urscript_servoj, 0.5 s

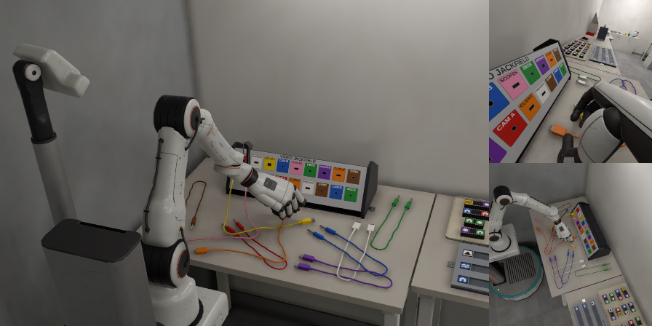R joints -3 24 116 -81 49 144, 654 -108 36, 41 0 -91, -1 -100 0, 16, tips 24 40 155, 24 93 156, 9 62 105, -14 57 94, -30 55 84. Torso joints 442. Base. Camera -919 -698 1178, 79 36 -50, 38 -92 -7
servoj([-0.0552, 0.4238, 2.0306, -1.4217, 0.8508, 2.5126])
rq_move(224)
set_thumb([0.024, 0.040, 0.155])
set_index([0.024, 0.093, 0.156])
set_middle([0.009, 0.062, 0.105])
set_ring([-0.014, 0.057, 0.094])
set_little([-0.030, 0.055, 0.084])
set_torso([0.442])
set_base([0.000, 0.000, 0.0000])

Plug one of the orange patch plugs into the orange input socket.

servoj([-0.0395, 0.5323, 1.9720, -1.4873, 0.8052, 2.5907])
set_middle([0.009, 0.061, 0.105])
set_ring([-0.014, 0.057, 0.093])
set_base([0.000, 0.000, 0.0003])
